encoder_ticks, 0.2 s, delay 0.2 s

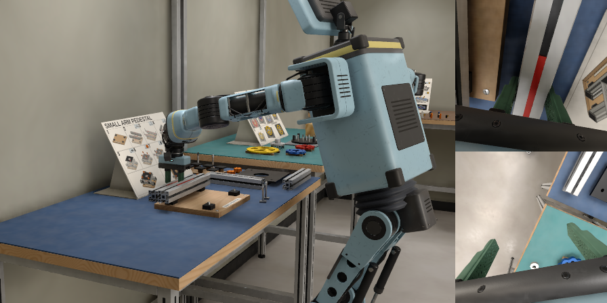R joints 129 96 -106 132 -88 95 -101, 303 -426 213, 0 0 -100, 68 74 0, 110. L joints 96 19 -100 47 90 -71 -49, 626 218 19, 0 1 -100, 98 20 0, 40. Torso joints 466. Base. Camera -766 1760 525, 59 -79 -17, -80 -60 1
3516,3137,843,3553,1042,3124,904,110,3136,2262,910,2579,3075,1237,1488,40,466,0,0,2048

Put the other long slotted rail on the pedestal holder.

3516,3138,843,3553,1042,3125,904,110,3140,2266,911,2588,3074,1233,1493,30,466,0,0,2048
